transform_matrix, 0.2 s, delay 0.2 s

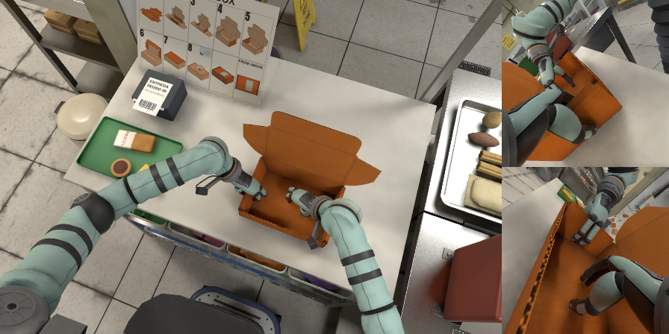R 478 -91 17, 4 7 -100, 50 86 8, 35, tips 12 15 104, 18 63 105, 3 63 105. L 459 40 24, 0 0 -100, -3 100 0, 15, tips 13 -29 103, 18 -55 105, 3 -57 104. Base. Camera 182 -89 978, 35 15 -93, 36 -93 -2
right matrix: -0.865 0.500 0.039 0.478 0.502 0.862 0.067 -0.091 0.000 0.077 -0.997 0.017; gripper: 0.035; thumb: 0.012 0.015 0.104; index: 0.018 0.063 0.105; middle: 0.003 0.063 0.105
left matrix: -0.999 -0.032 0.003 0.459 -0.032 0.999 -0.003 0.040 -0.003 -0.003 -1.000 0.024; gripper: 0.015; thumb: 0.013 -0.029 0.103; index: 0.018 -0.055 0.105; middle: 0.003 -0.057 0.104
base: 0.000 0.000 0.000

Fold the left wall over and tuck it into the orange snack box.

right matrix: -0.865 0.500 0.042 0.476 0.502 0.861 0.080 -0.091 0.004 0.090 -0.996 0.005; gripper: 0.040; thumb: 0.016 0.011 0.106
left matrix: -1.000 -0.031 0.002 0.460 -0.031 0.999 -0.004 0.039 -0.002 -0.004 -1.000 0.024; gripper: 0.000; thumb: 0.016 -0.052 0.092; index: 0.017 -0.037 0.098; middle: 0.004 -0.049 0.102
